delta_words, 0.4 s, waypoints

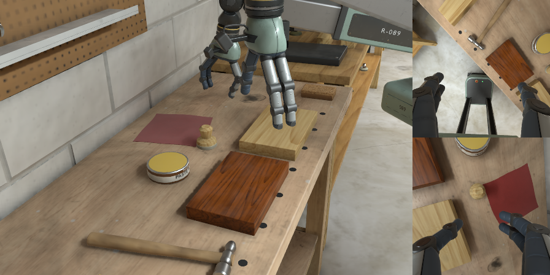R 14 454 1144, -17 99 3, -79 -15 60, 64, tips 0 -42 146, 12 39 147, -12 39 147. L 82 301 687, 0 100 0, -34 0 94, 126, tips 0 75 145, 12 -74 147, -12 -74 147. Camera 615, -2 47 88, 100 5 0

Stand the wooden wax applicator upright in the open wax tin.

R left 16 down 22 near 17 tipnear 6 cw 28 tipleft 3 close 1t500500500i500500500m500500500 L right 0
